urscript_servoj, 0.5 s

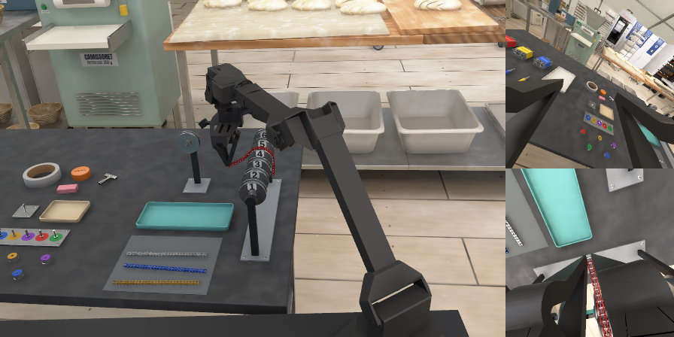R joints 31 41 47 0 92 127, 526 -189 955, 1 0 -100, 99 -11 1, 6. L joints -98 -74 151 80 102 115, 256 485 1123, 98 -3 -21, 2 -97 25, 66. Camera -494 -313 1525, 86 6 -50, 3 -100 -7
servoj([0.5438, 0.7174, 0.8127, -0.0033, 1.5992, 2.2215]) # right
rq_move(232) # right
servoj([-1.7146, -1.2843, 2.6400, 1.3952, 1.7858, 2.0038]) # left
rq_move(0) # left

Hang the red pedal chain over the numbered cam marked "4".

servoj([0.5440, 0.7177, 0.8249, -0.0069, 1.5892, 2.2215]) # right
rq_move(155) # right
